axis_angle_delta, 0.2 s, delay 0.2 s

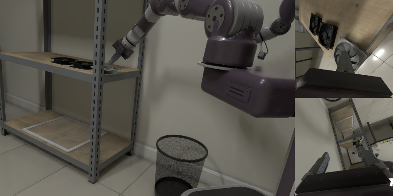R 425 -52 774, 61 58 -54, -63 77 12, 94. L 710 394 656, 42 52 -75, -34 -68 -66, 0. Camera -407 522 794, 92 -28 -27, -26 -96 11

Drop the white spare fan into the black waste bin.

right position: 0.0 0.0 0.0; rotation: 0.51 -0.75 0.42 0.1
left position: 0.2 0.9 0.1; rotation: 0.84 -0.47 0.28 1.2
